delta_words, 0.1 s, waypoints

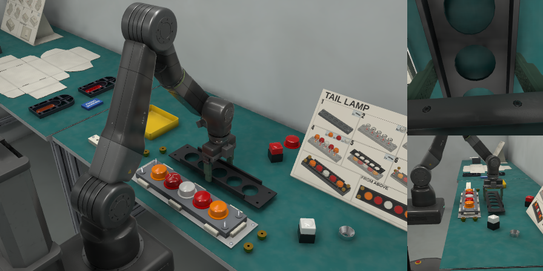R 33 870 1096, 0 100 0, 70 0 72, 92. Base. Camera 902, -1 55 83, 100 2 0

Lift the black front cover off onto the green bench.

R down 3 tipaway 0 close 10 B500500500
